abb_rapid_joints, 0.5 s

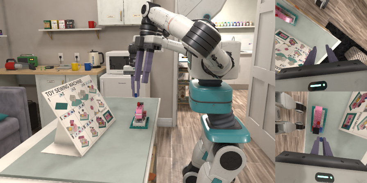R joints 107 23 -102 99 -75 83 -19, 435 -68 979, 0 -1 -100, 100 3 0, 15. L joints 134 65 -97 121 -69 110 -81, 354 313 1141, 15 13 -98, -68 73 0, 41. Torso joints 366. Base. Camera 242 1166 1303, 14 -96 -24, -99 -14 -2
T_ROB_R: MoveAbsJ [107.1,23.2,-102.4,99.2,-75.2,82.8,-18.5], vmax, fine, tool0;
T_ROB_R: g_MoveTo 14.6;
T_ROB_L: MoveAbsJ [133.8,65.1,-97.3,120.7,-68.7,109.8,-81.1], vmax, fine, tool0;
T_ROB_L: g_MoveTo 41.1;
Set_torso [366.2];
Set_base [0.0,0.0,0.0];

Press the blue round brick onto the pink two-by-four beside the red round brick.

T_ROB_R: MoveAbsJ [106.0,8.1,-101.3,92.5,-74.3,80.7,-10.3], vmax, fine, tool0;
T_ROB_R: g_MoveTo 0.0;
T_ROB_L: MoveAbsJ [133.7,65.1,-97.3,120.8,-68.8,109.7,-81.0], vmax, fine, tool0;
Set_torso [367.3];
